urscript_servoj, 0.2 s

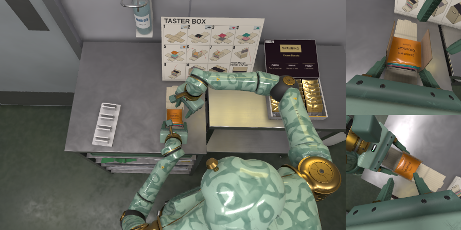R joints 82 25 -85 93 -121 92 110, 471 -34 956, -5 27 -96, 94 33 4, 53. L joints 17 13 -48 113 17 -79 53, 452 9 865, 68 -31 -66, -41 -91 0, 82. Torso joints 352. Base. Camera 117 144 1934, 33 -12 -93, -35 -94 0
servoj([1.4314, 0.4310, -1.4754, 1.6235, -2.1164, 1.6027, 1.9181]) # right
rq_move(133) # right
servoj([0.2959, 0.2337, -0.8410, 1.9777, 0.2937, -1.3822, 0.9192]) # left
rq_move(65) # left
set_torso([0.352])
set_base([0.000, 0.000, 0.0000])

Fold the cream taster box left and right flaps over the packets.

servoj([1.5547, 0.3110, -1.6066, 1.5591, -2.1392, 1.6655, 1.6287]) # right
rq_move(40) # right
servoj([0.2986, 0.2326, -0.8425, 1.9708, 0.2943, -1.3865, 0.9162]) # left
rq_move(75) # left
set_base([0.000, 0.000, 0.0004])
